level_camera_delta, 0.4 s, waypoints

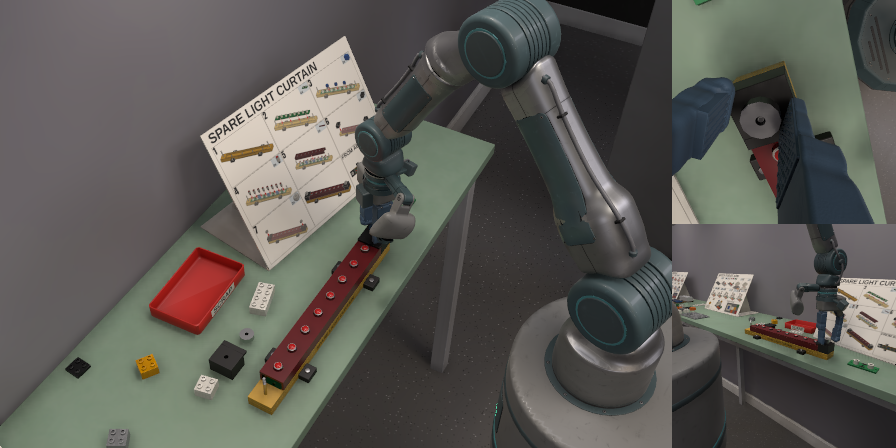R 82 1210 1164, 1 100 0, 41 -1 -91, 36. Base. Camera 1276, 0 71 70, 100 0 0

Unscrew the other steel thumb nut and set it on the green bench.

R486500501501607501500 B501500500
